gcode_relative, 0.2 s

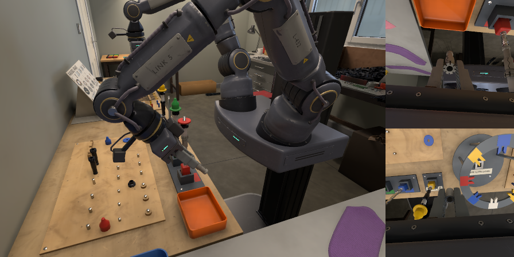R 449 -317 1049, 0 0 -100, 0 -100 0, 14. L 399 215 934, -65 1 -76, 0 -100 0, 21. Base. Camera 531 612 1230, -29 -84 -45, -94 33 0

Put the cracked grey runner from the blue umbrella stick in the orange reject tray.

T1 G91 G1 X0.0 Y0.0 Z0.0 A0.0 B0.0 C0.0 S10.2
T2 G91 G1 X1.5 Y24.3 Z-36.3 A-0.3 B4.7 C0.0 S15.8
